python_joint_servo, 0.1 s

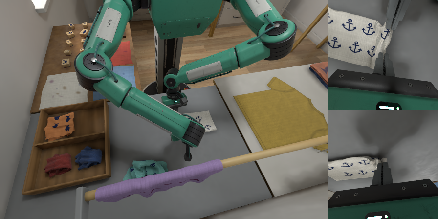R joints 83 24 -109 78 -72 83 -130, 566 -129 45, -43 0 -90, 0 -100 1, 2. L joints 90 -7 -120 99 -121 70 -61, 483 -124 44, 42 0 -91, 1 -100 0, 2. Torso joints 651. Base. Camera 826 -283 719, -50 15 -85, 24 97 3
right.servo_j([1.446, 0.423, -1.895, 1.362, -1.254, 1.452, -2.263])
right.gripper.move(0.002)
left.servo_j([1.574, -0.113, -2.103, 1.731, -2.109, 1.219, -1.069])
left.gripper.move(0.002)
torso.move(0.651)
base.move(0.000, 0.000, 0.000)

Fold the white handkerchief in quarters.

right.servo_j([1.452, 0.422, -1.891, 1.363, -1.252, 1.457, -2.260])
right.gripper.move(0.003)
left.servo_j([1.588, -0.104, -2.092, 1.751, -2.100, 1.221, -1.071])
